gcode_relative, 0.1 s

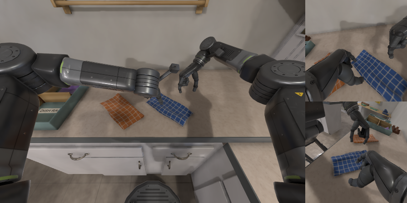R 523 -184 106, -36 -8 -93, -12 99 -3, 39, tips 15 9 124, 15 84 125, 7 44 74, -10 40 66, -22 39 60. L 468 -24 101, 17 -37 -91, -91 -42 0, 39, tips 15 -10 125, 15 -84 125, 6 -44 74, -10 -40 66, -22 -39 59. Base. Head 0 42. Camera 92 -1 436, 72 0 -69, 0 -100 0

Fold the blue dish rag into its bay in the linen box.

T1 G91 G1 X6.5 Y4.9 Z-3.2 A0.2 B0.8 C-3.5 S40.9
T1 M100 (index) 0.0 1.9 0.0
T2 G91 G1 X-4.1 Y-2.6 Z-1.6 A-0.6 B-0.3 C1.8 S41.3
T2 M100 (index) 0.0 -2.1 0.0
